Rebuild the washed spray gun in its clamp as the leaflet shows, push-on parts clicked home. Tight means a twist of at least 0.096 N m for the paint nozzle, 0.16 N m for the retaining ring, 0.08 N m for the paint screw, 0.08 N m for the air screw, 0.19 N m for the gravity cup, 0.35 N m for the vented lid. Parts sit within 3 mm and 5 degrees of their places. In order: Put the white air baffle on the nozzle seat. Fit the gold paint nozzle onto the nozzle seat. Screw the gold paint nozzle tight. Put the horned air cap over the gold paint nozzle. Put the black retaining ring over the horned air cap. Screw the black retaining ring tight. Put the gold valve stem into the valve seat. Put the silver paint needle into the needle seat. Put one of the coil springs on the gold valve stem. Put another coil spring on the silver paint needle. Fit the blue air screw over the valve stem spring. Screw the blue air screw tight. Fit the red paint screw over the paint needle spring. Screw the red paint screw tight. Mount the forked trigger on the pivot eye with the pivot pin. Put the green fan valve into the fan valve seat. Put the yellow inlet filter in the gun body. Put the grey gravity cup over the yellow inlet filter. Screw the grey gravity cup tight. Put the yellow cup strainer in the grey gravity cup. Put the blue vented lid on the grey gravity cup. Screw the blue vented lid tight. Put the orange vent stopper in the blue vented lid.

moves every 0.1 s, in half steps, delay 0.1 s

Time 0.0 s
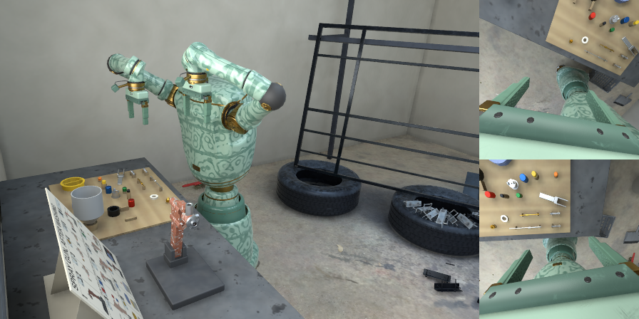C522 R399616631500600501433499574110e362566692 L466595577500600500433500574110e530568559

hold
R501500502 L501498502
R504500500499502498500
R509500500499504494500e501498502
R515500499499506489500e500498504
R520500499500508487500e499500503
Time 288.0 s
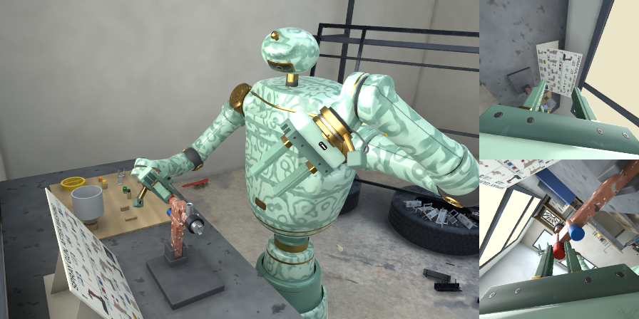C522 R461624476553500415565563541022e458636589 L514570399429571497431430479052e611573413

R501498502552502414500
R500498500552502414500
R500498500552500415500
R500496500554500415500
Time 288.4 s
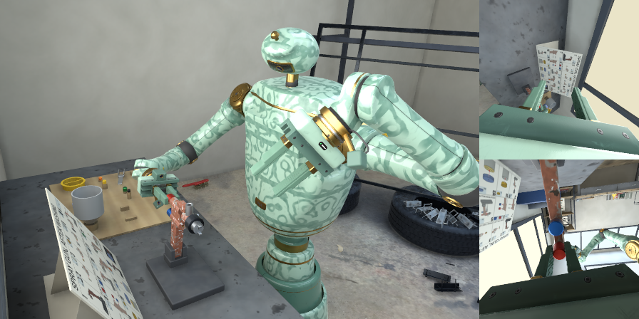C522 R461624477554500416584491553022e452630592 L514570400429571497431430479052e611573413

R500496500554502415500
R498496501548502420500
R498496501528502451500
R497496499509502484500
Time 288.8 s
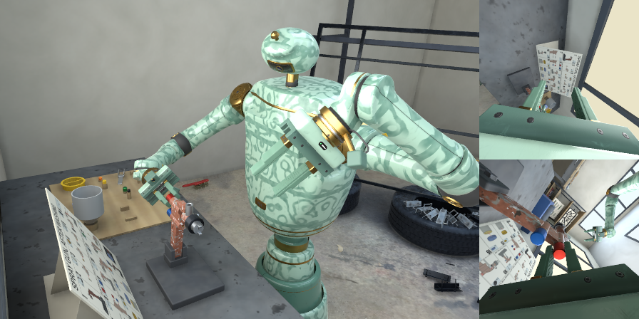C522 R462624477554500416559428537022e448625594 L514570399429571497431430479052e611573413

hold
hold
R497498499498500501510
R497498499495500507500
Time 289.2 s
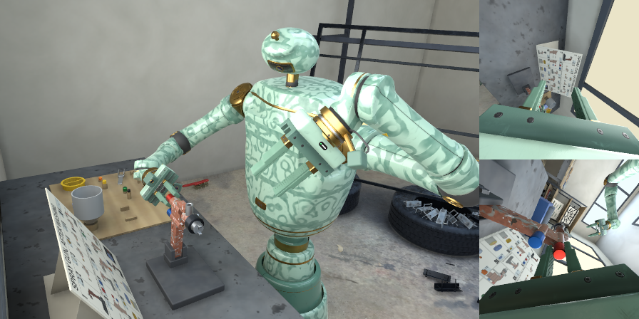C522 R462624477554500416556426536022e448624594 L514570399429571497431430479052e611573413

R497498499475502538500
R497498499454502572500
R496498497445500588500
R497500499443500589500
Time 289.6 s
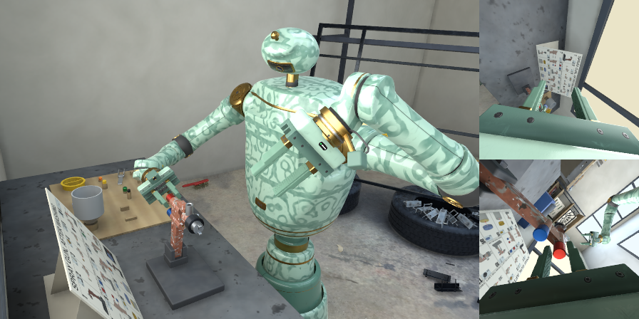C522 R461624477553500415581470551032e451629593 L514570399429571497431430479052e611573412

R500500500443500589500
R500498500445500588500
R500498500445500588500
R500500500445500588500
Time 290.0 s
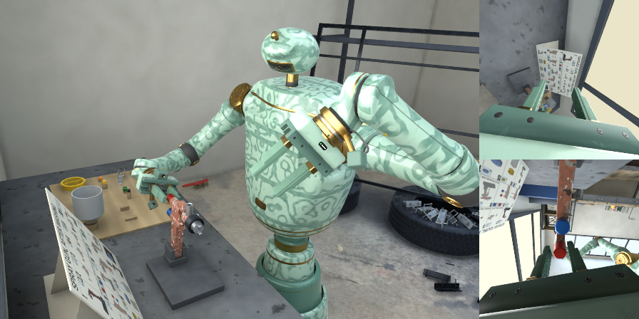C522 R461624476553500415574548547032e458636589 L514570399429571497431430479052e611573413

R500500500445500588500
R502498499445500588500
R502496499445500588500
R500496500443500589500
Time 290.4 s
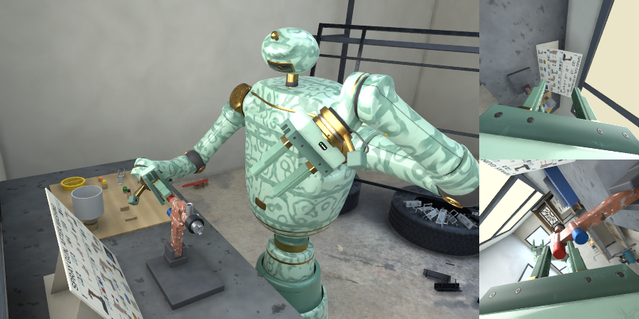C522 R461624476553500415523596514032e464641585 L514570399429571497431430479052e611573413

R500498500445500588500
R502498499445500588500e532520474
R503496501445500588500
R503498501445500588500
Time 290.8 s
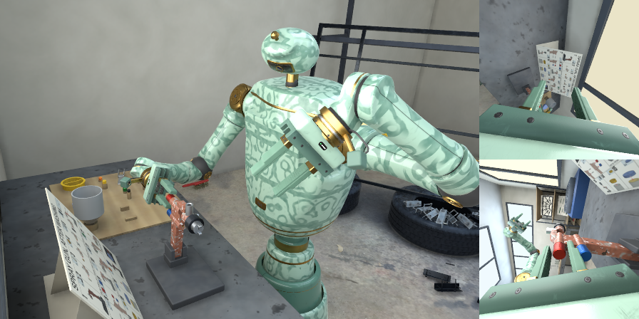C522 R461623476553499415458587473032e470645580 L514570399429571497431430479052e611573413

R503498501446500590500
R503498501445500588500e531512472
R503498501445500588500
R503500501448500582468
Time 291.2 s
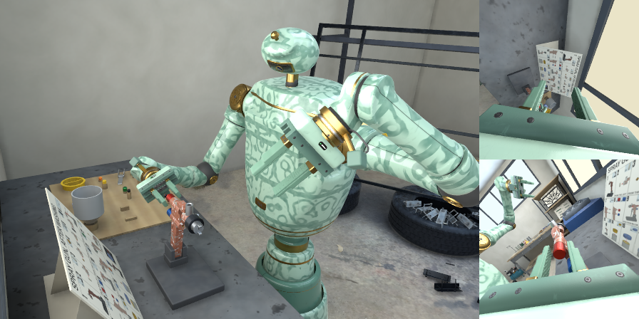C522 R461623476553500415418524448032e476648574 L514570399429571497431430479052e611573413

R503500501470500550500
R501500502494500510500
R500500500521500464500e495500507
R500500500546500428500
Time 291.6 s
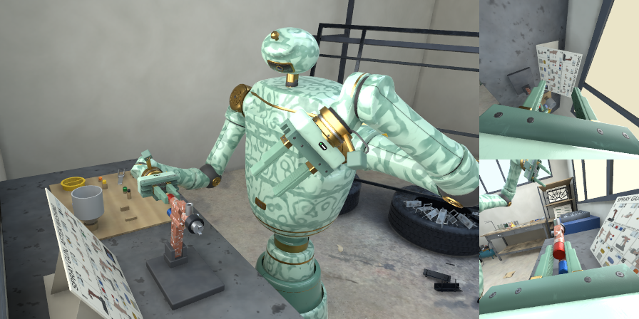C522 R461623476553499415416512447022e477648573 L514570399429571497431430479052e611573413

R498500501555500412500
R498500501558500408500e473488526
R498500501559500410500
R498500501557500411500
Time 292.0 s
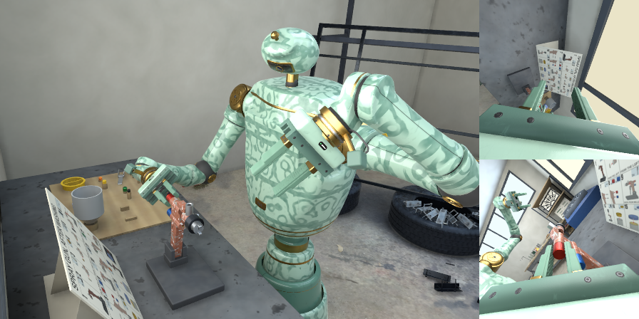C522 R461623476553500415449580468022e471646579 L514570399429571497431430479052e611573413

R498502501556500409500
R498502501556500409500
R498500501556500409500e473484521
R500500500556500409500
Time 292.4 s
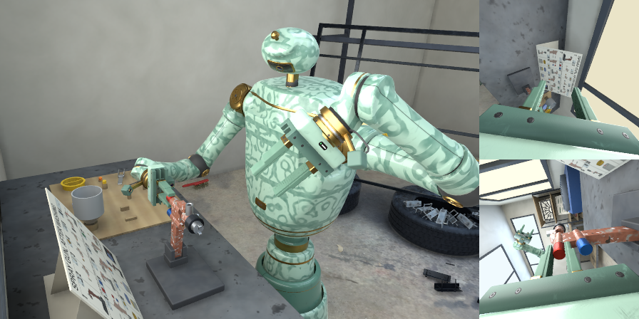C522 R461624476553500415515598509022e465642584 L514570400429571497431430479052e611573412

R500500500556500409500
R501500502556500409500
R501500502556500409500
R501500502556500409500
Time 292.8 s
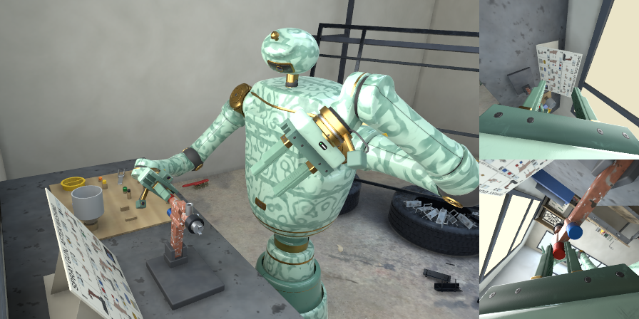C522 R461624476553500415571554545022e458637589 L514570399429571497431430479052e611573413

R501498502556500409500
R501498502556500409500
R501498502556500409500
R498498501552500415500
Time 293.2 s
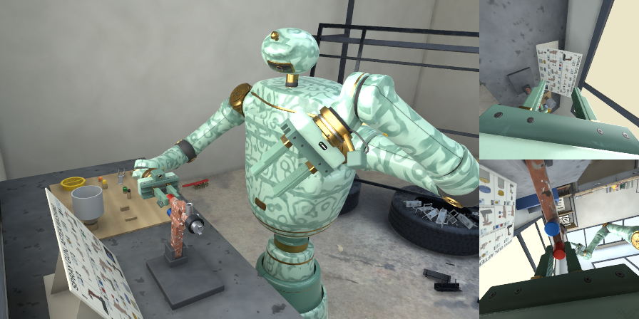C522 R462624476554499416582477552023e452630592 L514570399429571497431430479052e611573413

R498498501533500446500
R498498501512502480500
hold
hold
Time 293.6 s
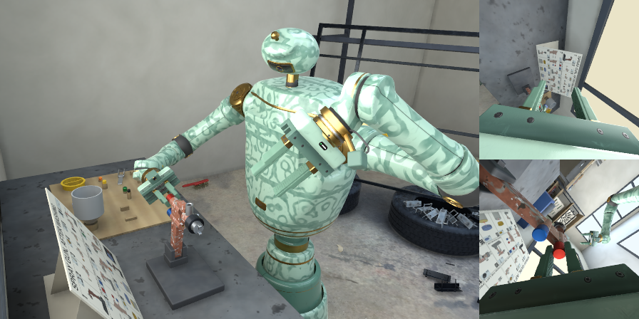C522 R462624476554499416573451547022e450627593 L514570399429571497431430479052e611573412

R498500501509502486500
R498500501517502473500
R498498501514500479500
hold
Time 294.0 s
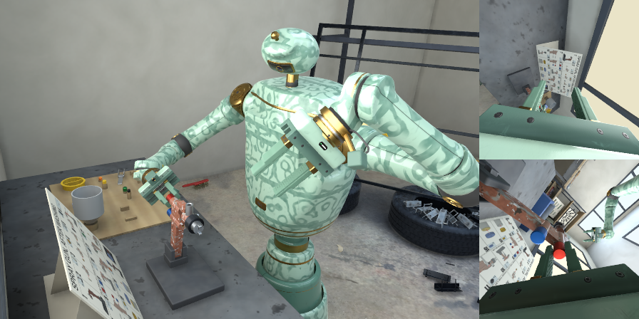C522 R462624476553500415567439542022e449626594 L514570399429571497431430479052e611573413

hold
R500500500501500497510
R498500501500500500500
R495500507493500513500
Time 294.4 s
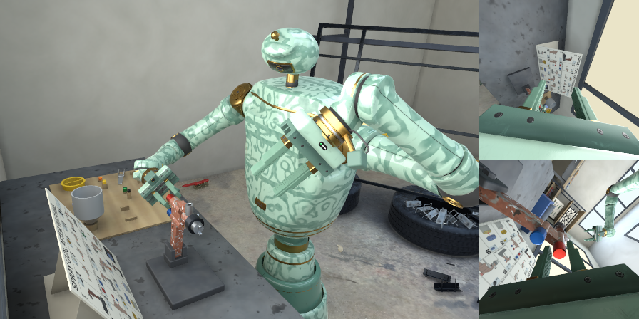C522 R461624477553500416566438542032e449626594 L514570399429571497431430479052e611573412

R491498516485500526500
R485498528480500531500
R481498533481500528500
R487500523489500517500
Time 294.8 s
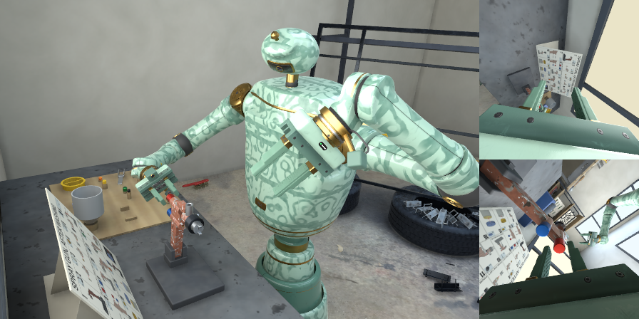C522 R458624482553500415577459549032e450627597 L514570399429571497431430479052e611573412

hold
hold
hold
R488510524510496510518
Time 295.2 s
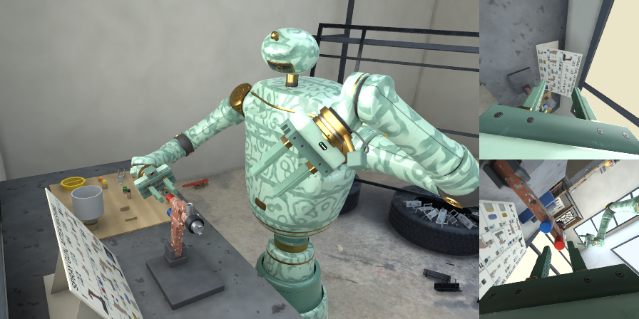C522 R458624483553500415578462549032e451627598 L514570399429571497431430479052e611573413

R474522550522494520500
R467528558524492524500
R468532555524492524500
R470536554527494524500
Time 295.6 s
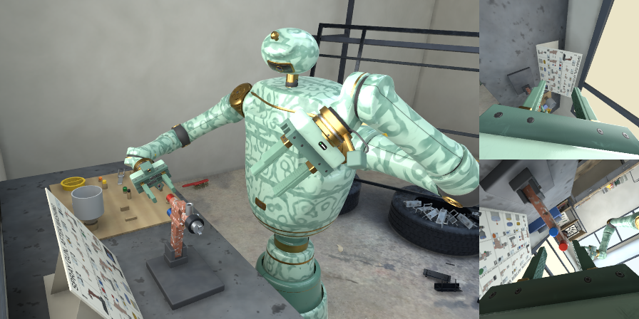C522 R451630494556522420582467548050e446618606 L514570400429571497431430479052e611573413

R468538555525494525500
R463538558525494525500
R459538560525496525500
R455536565525496525500
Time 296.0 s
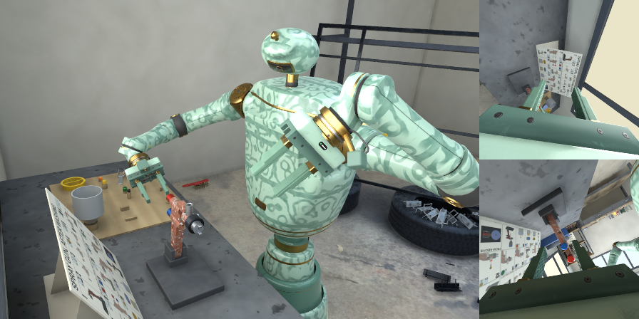C522 R443639507552547429586474545050e444610612 L514570399429571497431430479052e611573413

R454534567525494525500
R452532571525494525500
R447530576525496525500
R445524579525496525500
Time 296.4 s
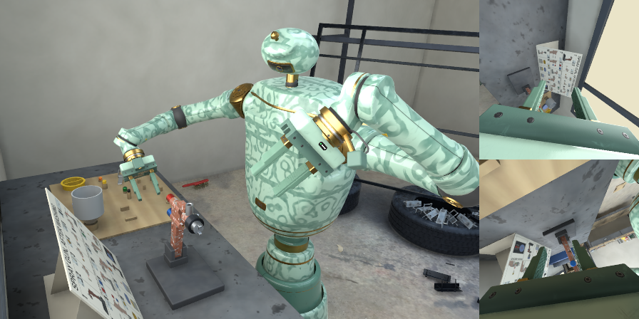C522 R432646522543568441588483544050e444603618 L514570399429571497431430479052e611573413

R446522581527494524500
R444518582527494524500
R445514584527496524500
R447510583527494524500
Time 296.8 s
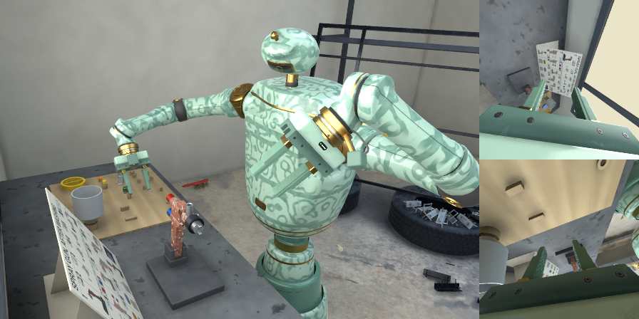C522 R420651541531585458589491545050e445597623 L514570399429571497431430479052e611573413

R450508581527494524500
R452506580527494524500
R456508575527494522500
R460510569527494522500
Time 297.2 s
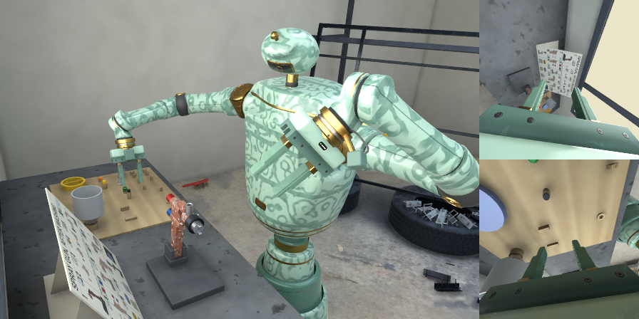C522 R409652558516596477587497548050e446593627 L514570400429571497431430479052e611573413

R464514564527492522500
R472518553529492521500
R477522542526494518500
R486514521516496512500
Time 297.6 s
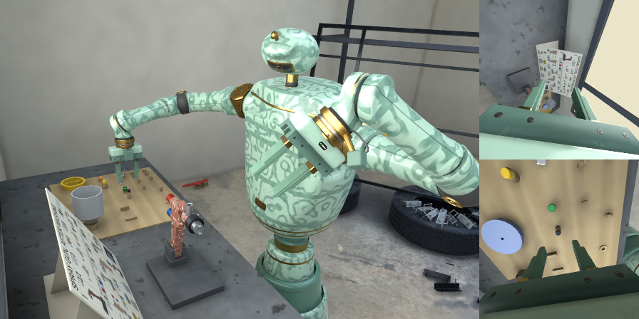C522 R402656570502600497585500553050e447593628 L514570399429571497431430479052e611573413

R497504506
hold
hold
R502500499
hold
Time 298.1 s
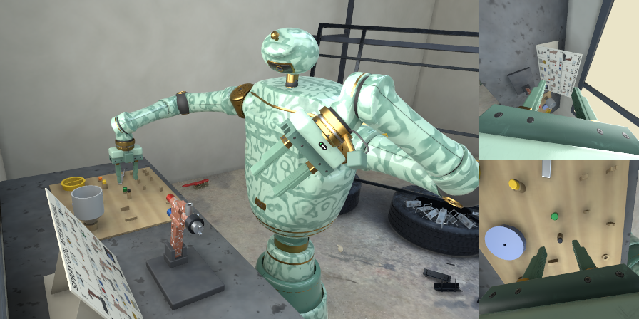C522 R402657571500600500585500553050e447593628 L514570399429571497431430479052e611573413

R502500499
R502502499
hold
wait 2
R503524501502500499476
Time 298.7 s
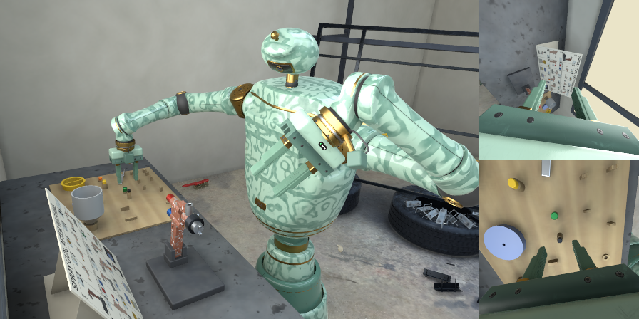C522 R402658571500600500584500553050e447593628 L514570399429571497431430479052e611573412

R503548501501500497500
R503546501
R503532501
R501520502
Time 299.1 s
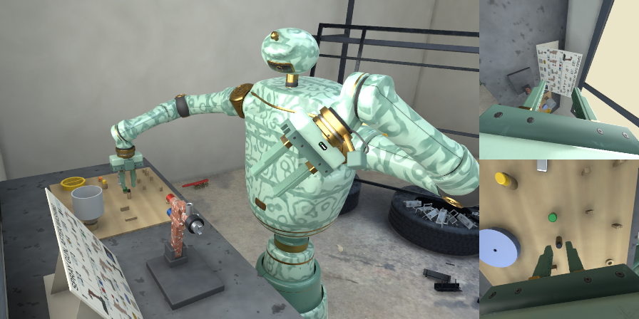C522 R403666571501600500584499554026e447597626 L514570399429571497431430479052e611573412

R500514500
hold
hold
R501498502500500500474
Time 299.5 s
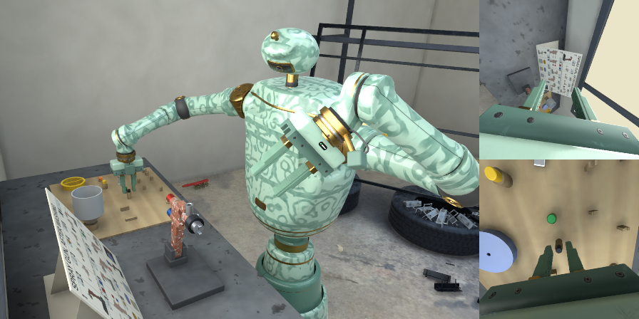C522 R403669571501600500585499553026e447597626 L514570399429571497431430479052e611573412

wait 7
R501498502
hold
hold
R501490502 L501500502532468501500
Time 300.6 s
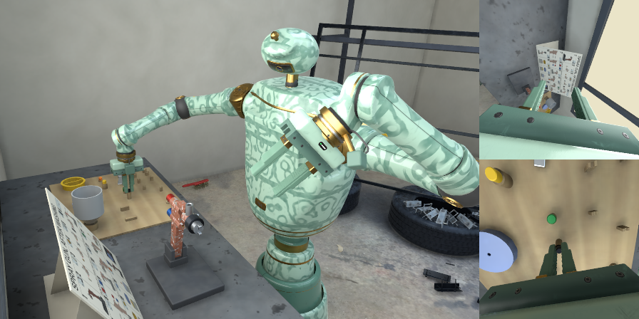C522 R403668571501600500585499553010e447597626 L514570399429571497431430479052e611573413

R501482502 L501500502565436504500
R501474502 L503498501575424505500
R501470502 L498502501572428503500
R500462500 L480524506555456500500
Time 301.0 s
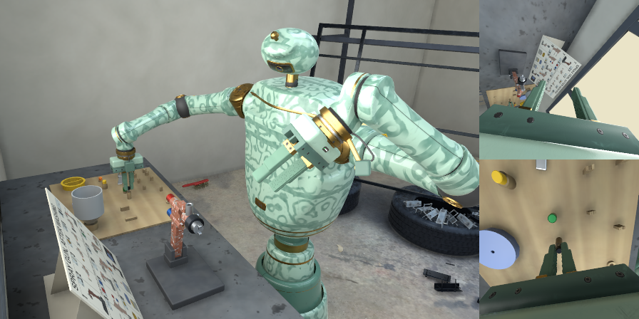C522 R402664571501600500585499553010e447595627 L514570399429571497455452425052e611573413

R500460500500492500500 L464548513536482499500
R502474499500454500500 L454562515526496498500
R500490500500414500500 L449566516524498499500
R500498500500396500500 L449566516524498499500
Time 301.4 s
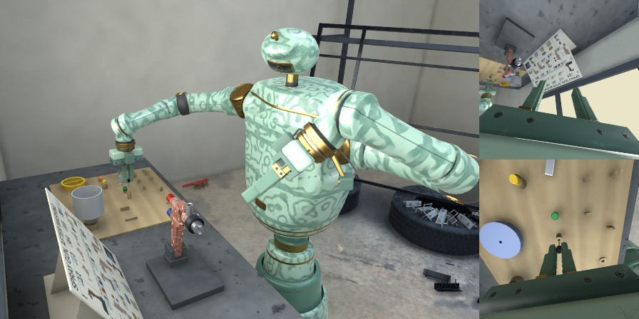C522 R402658571501600500569499572010e447594628 L505581402431572507466477409052e609569412

R500500500500394500500 L451562515521500498500
R502500499500392500500 L454558515521500498500
R503494501501398502500 L459554513523498497500
R504460498498430508500 L470540511523498497500
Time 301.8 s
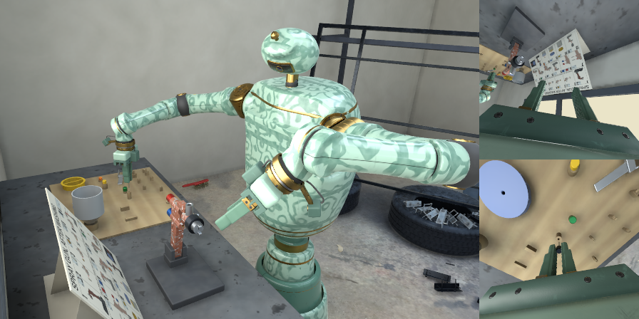C522 R402658571501600500495500600010e447595628 L495595406433572520467495406052e601561410

R505424497493464513500 L480528509522498495500
R511402494492480515500 L489514506514500497500
R517398493492484515500
R521398493492484515500
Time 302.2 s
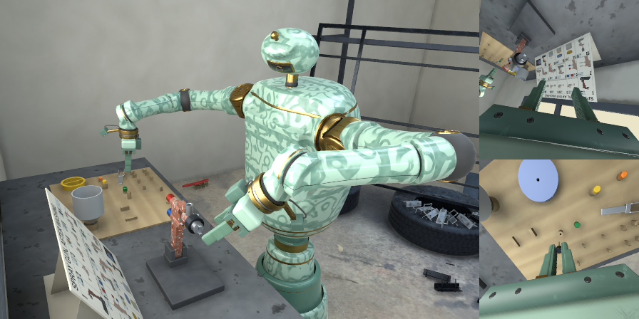C522 R404641570491599495467502594010e450588634 L491600407435571529468509406052e597559409

R523400492492484515500
R522410490492484515500
R520418491493484517500
R514436492493484517500
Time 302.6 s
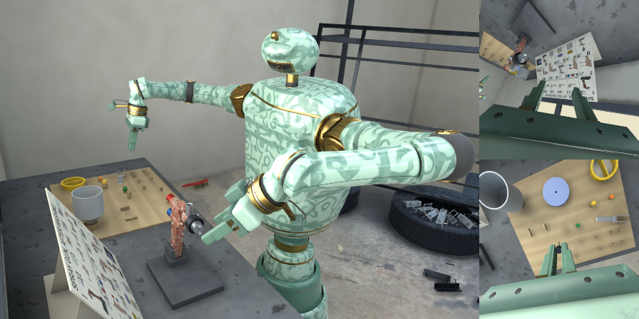C522 R408620568479597487455502589010e454582638 L491600407435571529468509406052e597559409

R509452495495484516500
R504474498497490511500
hold
hold
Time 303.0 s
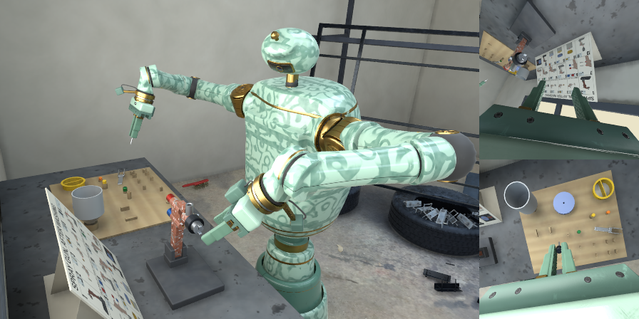C522 R410612567471594482447500584010e456580640 L491600407435571529468509406052e597559409

hold
hold
B500499496
B499495484
B497490467
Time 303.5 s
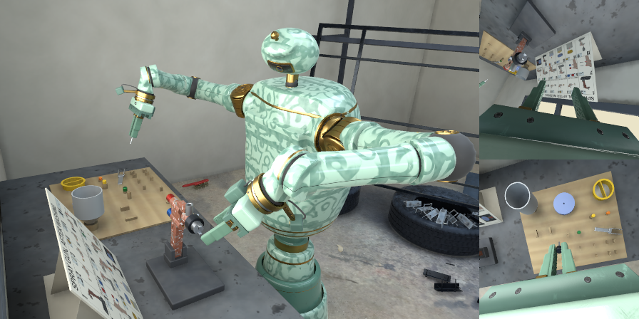C522 R410612569471594483448500585010e457580643 L489600408435570529467509406052e594559409

B496485452
B495482441
B494480436
R502498499500498500500 B494480436
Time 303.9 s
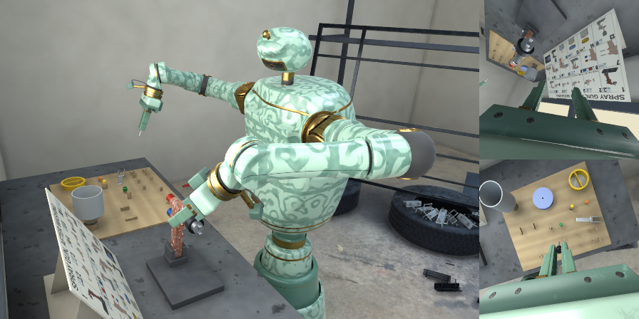C522 R414612598469594487461500592010e474580666 L467600427441571539453509412052e569559412

B494482441
B495485451
B497489465
B499494482
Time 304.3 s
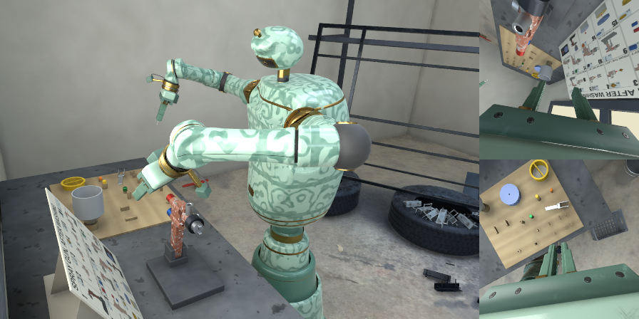C522 R424612628467594492476500597010e492580683 L448600451448571548439509421052e548559418

B500496489
B500493481
B499488465
B499483451
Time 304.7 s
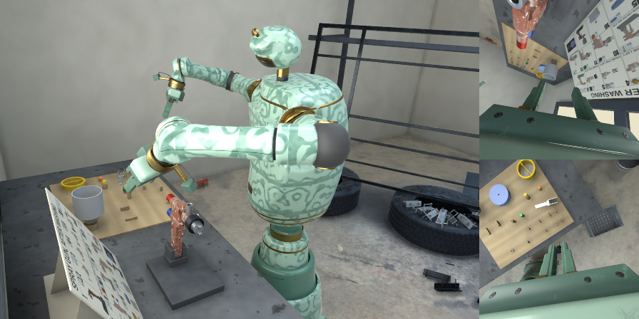C522 R428611638467594495482499598010e500580691 L442600459451570551435509425052e538559422

B499480442
B498478436
B498478436
B499480441
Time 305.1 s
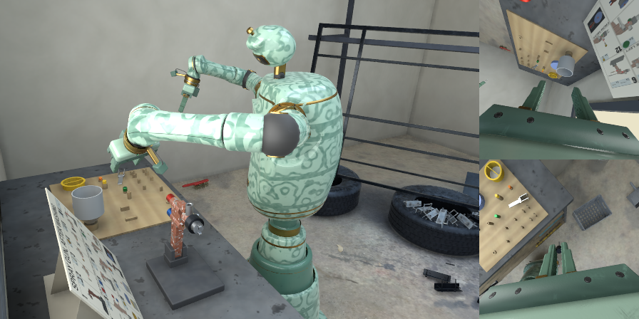C522 R444612669466594500500500600010e525580707 L425600491461571559422509438052e512559437

B499483451
B499488466
B500494482
B501497489
